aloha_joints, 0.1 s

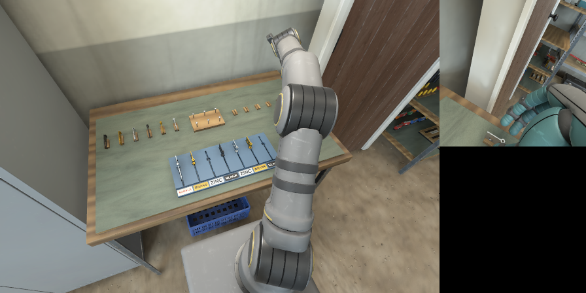R joints 30 37 5 66 -35 47 89, 585 -323 157, 39 3 -92, 0 -100 -3, 20, tips 13 23 105, 20 56 105, 5 56 105. Torso joints 507. Base. Camera 11 134 622, 58 -20 -79, -32 -95 0
[0.516, 0.644, 0.079, 1.161, -0.618, 0.815, 1.555, 0.25, 0.013, 0.023, 0.105, 0.020, 0.056, 0.105, 0.005, 0.056, 0.105, 0.507, 0.000, 0.000, 0.000]

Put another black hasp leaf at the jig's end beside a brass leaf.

[0.435, 0.747, -0.008, 1.099, -0.692, 0.817, 1.585, 0.25, 0.013, 0.023, 0.105, 0.020, 0.056, 0.105, 0.005, 0.055, 0.105, 0.508, 0.000, 0.000, 0.000]
